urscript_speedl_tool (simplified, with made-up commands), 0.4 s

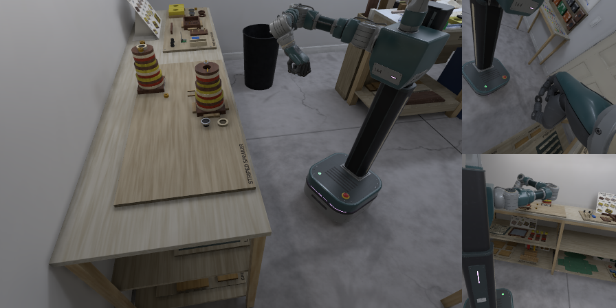R 289 571 1052, -1 100 0, 81 1 -58, 6, tips 17 32 106, 18 63 108, 7 44 70, -10 41 62, -21 40 56. Base. Camera 1584, -1 71 70, 100 1 0

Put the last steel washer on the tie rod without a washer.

speedl(in_tool([0.000, 0.001, -0.101, 0.00, 0.00, 0.00]), a=5)
rq_move(243)
set_thumb([0.000, 0.000, 0.000])
set_index([0.000, 0.000, 0.000])
set_middle([0.000, 0.000, 0.000])
set_ring([0.000, 0.000, 0.000])
set_little([0.000, 0.000, 0.000])
set_base([0.000, 0.000, 0.000])
